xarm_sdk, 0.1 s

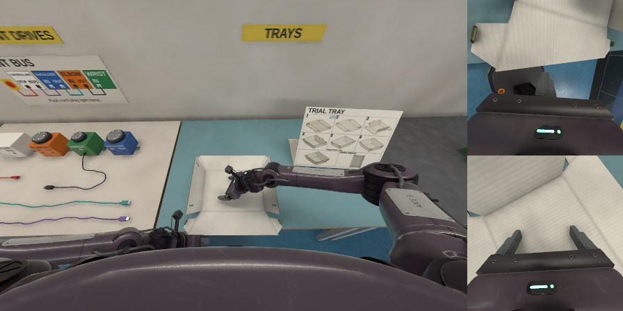R 434 37 18, 24 54 -80, 91 -41 0, 100. L 209 109 21, 15 -53 -83, -8 -85 52, 0. Base. Head 0 54. Camera 122 0 705, 59 0 -81, 0 -100 0
right.set_servo_cartesian([433.8, 36.9, 18.1, 180.0, -36.4, 65.8])
right.set_gripper_position(775)
left.set_servo_cartesian([209.5, 108.8, 20.8, 147.9, -10.1, 0.6])
left.set_gripper_position(0)
base.move(0.0, 0.0, 0.0)
head.move(0.1, 53.9)

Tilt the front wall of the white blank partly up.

right.set_servo_cartesian([432.6, 34.2, 1.8, 180.0, -35.0, 65.8])
right.set_gripper_position(776)
left.set_servo_cartesian([212.4, 111.0, 8.4, 147.9, -13.6, 0.6])
left.set_gripper_position(4)
base.move(0.2, 0.0, 0.0)
head.move(0.3, 54.0)
